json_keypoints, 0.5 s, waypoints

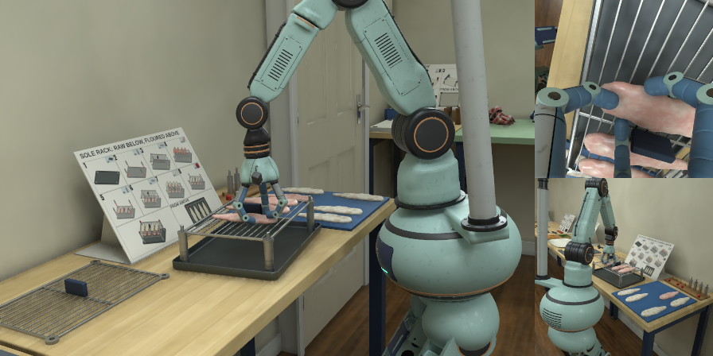R 357 40 97, -7 5 -100, 83 -54 -9, 38, tips 0 -15 130, 30 14 137, -30 14 136. Base. Camera 360 1325 495, -1 -97 -23, -100 2 -4
{"arm": {"points": [365.3, 33.2, 216.3, 332.4, 55.5, 99.3, 381.2, 23.7, 94.2], "thumb": [0.0, -14.7, 129.5], "index": [30.4, 14.4, 136.7], "middle": [-30.1, 14.2, 136.4]}, "base": [0.0, 0.0, 0.000]}

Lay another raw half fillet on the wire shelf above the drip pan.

{"arm": {"points": [364.9, 32.7, 223.2, 320.7, 62.6, 107.4, 392.6, 15.7, 99.9], "thumb": [0.0, -43.9, 140.3], "index": [34.3, 20.6, 141.7], "middle": [-35.0, 21.4, 142.0]}}
